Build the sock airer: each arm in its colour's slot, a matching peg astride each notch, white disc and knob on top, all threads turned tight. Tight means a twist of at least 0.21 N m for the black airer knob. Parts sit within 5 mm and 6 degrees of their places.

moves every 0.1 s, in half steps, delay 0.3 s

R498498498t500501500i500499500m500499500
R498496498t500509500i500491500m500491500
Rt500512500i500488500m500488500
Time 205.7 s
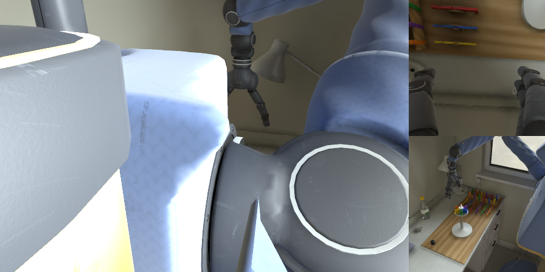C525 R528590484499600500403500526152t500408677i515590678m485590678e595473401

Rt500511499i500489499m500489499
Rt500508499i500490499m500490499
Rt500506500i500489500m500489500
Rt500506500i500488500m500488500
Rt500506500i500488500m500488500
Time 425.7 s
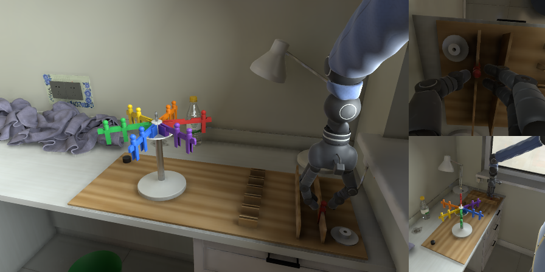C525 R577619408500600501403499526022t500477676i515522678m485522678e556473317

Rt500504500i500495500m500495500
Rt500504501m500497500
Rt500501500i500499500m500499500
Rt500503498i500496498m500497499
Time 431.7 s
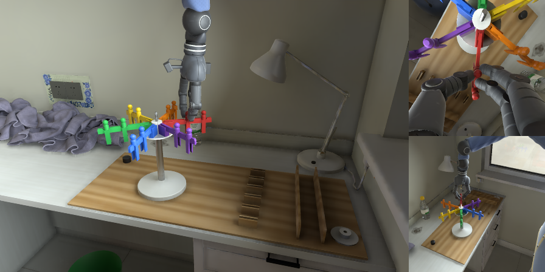C525 R487574458489599505472492596003t500485676i515514679m485507676e542449363

Rt500504499i500493497
Rt500501500i500498499
Rt500499500i500501500m500501500
Rt500498500i500502500m500503500
Rt500497500i500503500m500504500
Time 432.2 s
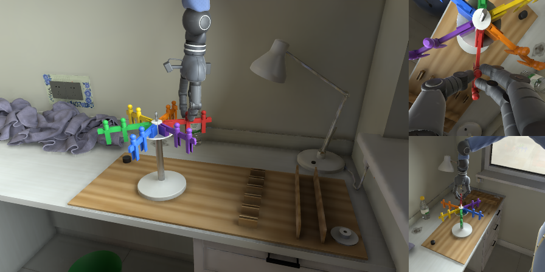C525 R487574458489599505472492596003t500485676i515514679m485507676e542448363

Rt500496500i500504500m500505500
Rt500493500i500507500m500511501
Rt500495500i500505499m500511501
Rm500508501
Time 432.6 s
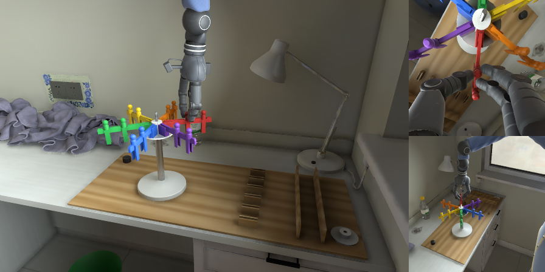C525 R487574458489599505472492596008t500483676i515517679m485509676e542448363

Rt500499500m500504501
R498494498m500502501
R498484498
R498472498
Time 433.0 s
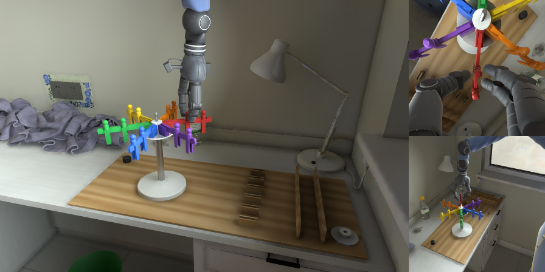C525 R487574458489599505472492596022t500477677i515522678m485520677e542448363

R496466499
R496470499
R498482498
hold
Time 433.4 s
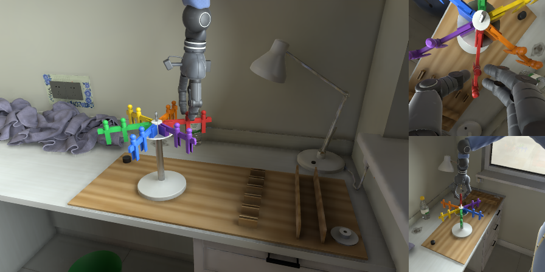C525 R487571458489599505472492596023t500476677i515523678m485522678e542447362

hold
hold
Rt500499500m500501500
Rt500490503i500510503m500510503
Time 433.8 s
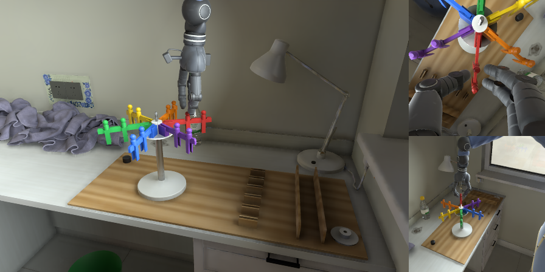C525 R487567458489599505472492596023t500476677i515523678m485522678e542446361

Rt500471507i500531506m500532506
Rt500447504i500547504m500547504
Rt500445497i500555497m500555497
Ri500538494m500539494
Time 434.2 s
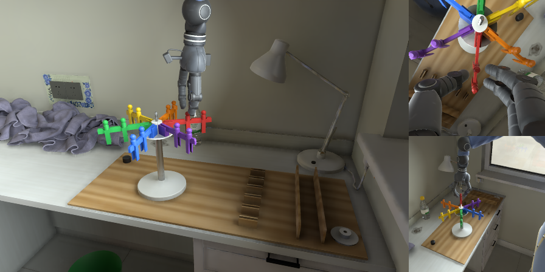C525 R487567458489599505472492596048t500464681i515535682m485535682e542446361

Rt500482494i500520494
Ri500507497
Rm500502499
R498494498t500504499i500496500m500496499
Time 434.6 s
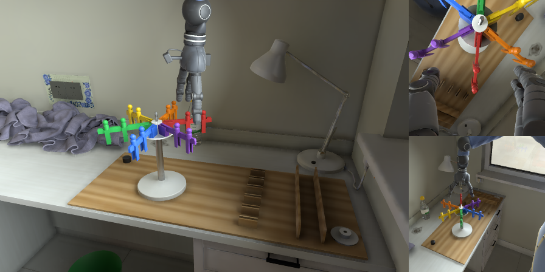C525 R487567458489599505472492596152t500411679i515586680m485587680e542446361

R499486496t500512500i500488500m500488500
R505476493t500512500i500488500
R515468486500502500500t500510500i500489500m500490500
R528468479500504498500t500507500i500489500m500490500
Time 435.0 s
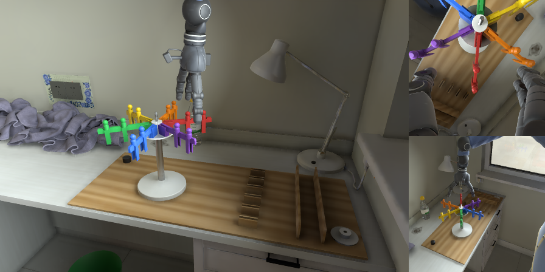C525 R487567458489599505472492596147t500414677i515584678m485584679e542446361

R542474468498506498500t500506500i500489500m500490500
R553482463498508498500t500506500i500489500m500490500e518498453
R561490460498510498500t500507500i500489500m500490500e519502449
R562496457497510497500t500507500i500489500m500490500e519508449
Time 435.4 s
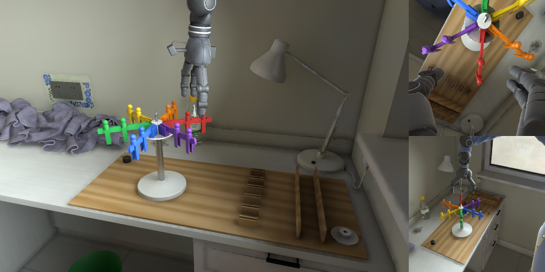C525 R492562455490599505474492596124t500425677i515571678m485572679e544445356

R560504458499510496500t500508500i500489500m500490500e518516451
R559510460499512496500t500508500i500488500m500490500e516516453
R558520458497514497500t500509499i500488495m500489499
R556524459497514497500t500509500i500488490m500489496
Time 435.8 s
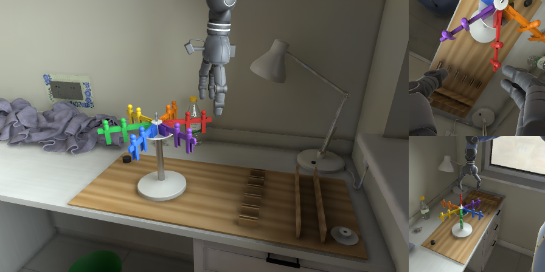C525 R505560446491600505481494598103t500433677i515557678m485560679e548445345

R557526461497512495500t500509500i500487483m500488490
R555528461497512495500t500509500i500489487m500487483
R551530462499514496500t500511493i500490492m500489486e509516465
R553532461499516496500t500512488i500497498m500490492e509518465
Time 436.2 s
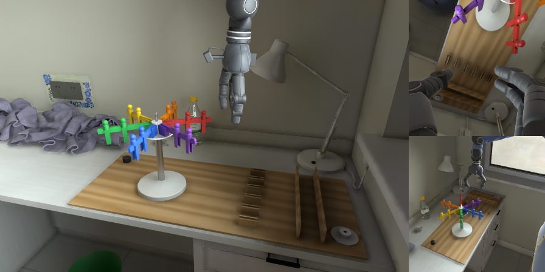C525 R518565438494600504490495599076t500444677i515540671m485545676e551449335

R553532463499516494500t500512484i500495500m500497498e507520470
R553536461497516495500t500511488m500495500
R551536464499514496500t500508494i500497500m500496500
R551536464499514496500t500506498
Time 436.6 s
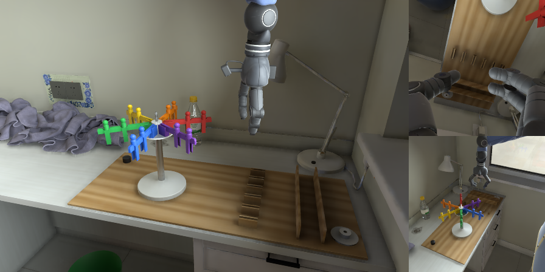C525 R532573429497600503502497600046t500461665i515530660m485530660e554453325

R551538464499516494500t500498503i500498499
R549538464499516494500t500501501i500493497m500494497
R547538465499516496500t500501499i500501500m500499500
R549538464501514496500t500504498i500502501m500501501e504532472
